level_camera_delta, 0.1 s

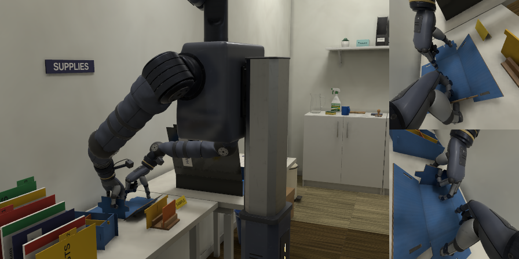R -257 544 1646, -1 100 0, -94 -1 -34, 63, tips 15 -8 124, 15 98 126, 6 44 74, -10 40 67, -22 39 60. L -304 545 1505, 5 96 -28, -19 -27 -94, 32, tips 16 -21 107, 20 -35 72, 6 -101 124, -13 -110 121, -21 -39 60. Base. Camera 577, 0 15 99, 100 1 0

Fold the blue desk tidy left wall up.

R501495508499512499486t500512499i500493500m500500500r500500501l500500500 L501517491490500499502t500499499i500500500m501496502r495493498l500500500 B500500500
